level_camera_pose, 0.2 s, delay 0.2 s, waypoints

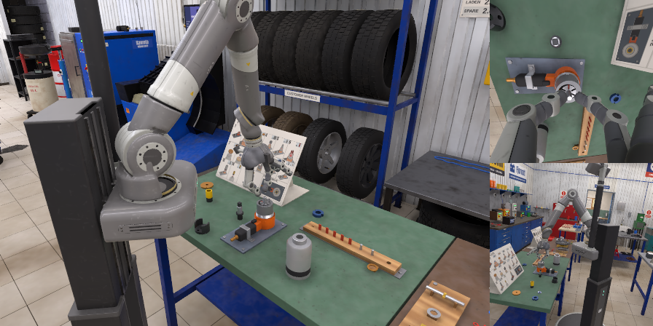R 46 595 1117, 14 99 4, 72 -13 69, 12, tips 0 -19 176, 30 125 157, 0 16 178, -30 124 157. Base. Camera 752, -1 40 91, 100 2 0
R512649529514599504572487569012t500500500i500500500m500500500r500500500 B500500500

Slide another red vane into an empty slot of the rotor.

R512648529514599504572487569012i500499501 B501500500
